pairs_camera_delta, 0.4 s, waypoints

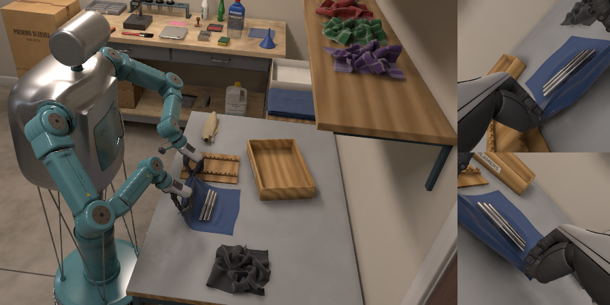R -173 206 1524, -5 80 60, 100 7 -2, 0, tips 16 39 124, 22 53 125, 4 53 124. L -146 86 1688, -5 80 59, -98 -15 13, 0, tips 13 -34 125, 17 -48 124, 4 -50 125. Base. Camera 1960, 6 -80 -59

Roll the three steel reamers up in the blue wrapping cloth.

R: position x=-15 y=+13 z=+12 thumb thumb_x=+1 thumb_y=+12 thumb_z=-5 index index_x=-1 index_y=-9 index_z=-4 middle middle_x=+0 middle_y=-4 middle_z=-2 | L: position x=-15 y=+14 z=+12 rotation rx=+0.1 ry=+0.0 rz=+0.1 thumb thumb_x=+4 thumb_y=-20 thumb_z=-7 index index_x=+2 index_y=+12 index_z=-5 middle middle_x=+0 middle_y=+4 middle_z=-2 | base forward=+0 left=+0 turn_left=+0.0
